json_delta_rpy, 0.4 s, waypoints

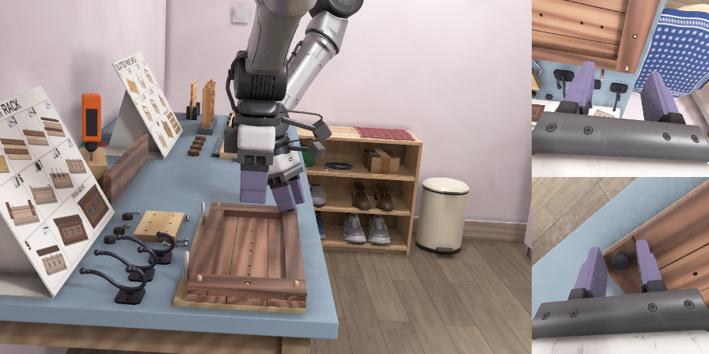R -168 -71 54, -34 15 -93, 43 90 -1, 37. L -90 289 179, 0 0 -100, 0 100 0, 56. Base. Camera -96 1296 462, -1 -97 -25, -100 0 6

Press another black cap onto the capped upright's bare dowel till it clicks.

{"right": {"position": {"x": 20.0, "y": 0.1, "z": 40.0}, "rotation": {"roll": 0.7, "pitch": -0.3, "yaw": 0.3}}, "left": {"position": {"x": 0.1, "y": 0.4, "z": 0.6}, "rotation": {"roll": 0.4, "pitch": 0.3, "yaw": -0.2}}, "base": {"forward": 0.0, "left": -0.6, "turn_left": 0.0}}
